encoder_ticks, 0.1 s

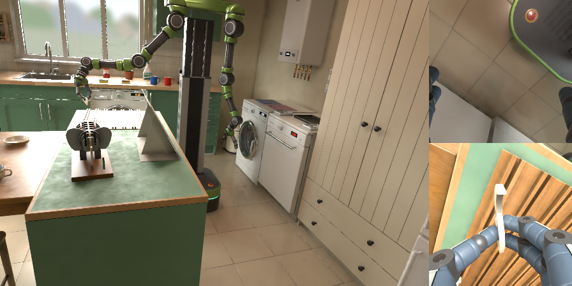R joints 94 35 53 30 -67 143, 109 -828 990, 13 19 -97, -52 85 10, 0, tips 0 -9 144, 12 9 146, -12 8 146. L joints 35 -9 40 0 -66 0, 145 266 628, 8 5 -100, -82 -56 -10, 126, tips 0 75 145, 12 -74 147, -12 -74 147. Torso joints 803. Base. Camera 2140 -589 1427, -88 32 -34, 31 95 9
3113,2452,2651,2389,1287,3673,0,0,-9,144,12,9,146,-12,8,146,2448,1951,2502,2043,1298,2043,126,0,75,145,12,-74,147,-12,-74,147,803,0,0,2048

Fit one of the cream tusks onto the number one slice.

3090,2450,2682,2343,1249,3592,0,0,13,132,12,-9,137,-12,-12,136,2448,1951,2503,2043,1298,2043,126,0,75,145,12,-74,147,-12,-74,147,803,0,0,2048
